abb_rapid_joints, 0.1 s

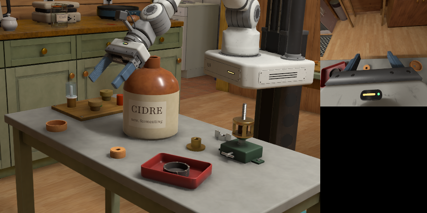R joints -34 51 78 -88 11 -84, 757 423 191, 73 27 -63, 35 -94 1, 81. Torso joints 487. Camera 1135 1544 455, -41 -87 -27, -91 42 3
MoveAbsJ [-34.2,51.2,78.2,-87.6,11.1,-84.0], vmax, fine, tool0;
g_MoveTo 81.4;
Set_torso [486.6];

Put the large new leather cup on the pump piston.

MoveAbsJ [-29.9,50.5,80.3,-93.0,9.9,-79.7], vmax, fine, tool0;
